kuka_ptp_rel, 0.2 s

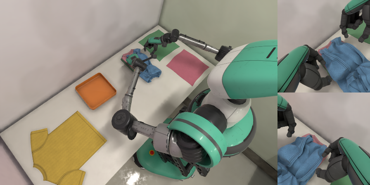R joints 37 49 -36 96 57 -50 17, 572 -217 114, 5 24 -97, 97 24 11, 19, tips 15 23 124, 15 71 125, 6 43 73, -10 41 66, -22 40 59. L joints 62 20 -73 87 35 -53 55, 554 -78 110, 2 -27 -96, -94 31 -11, 20, tips 15 -23 124, 15 -71 125, 6 -43 74, -10 -41 66, -21 -39 60. Torso joints 277. Base. Camera 133 458 992, 26 -39 -88, -71 -69 10

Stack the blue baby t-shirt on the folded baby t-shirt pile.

R: PTP_REL {A1 -2.57, A2 3.05, A3 0.58, A4 4.25, A5 0.27, A6 -0.83, A7 2.06}
R: GRIP(19.1)
L: PTP_REL {A1 -0.09, A2 1.76, A3 -1.23, A4 3.70, A5 0.26, A6 -1.75, A7 2.37}
L: GRIP(19.6)
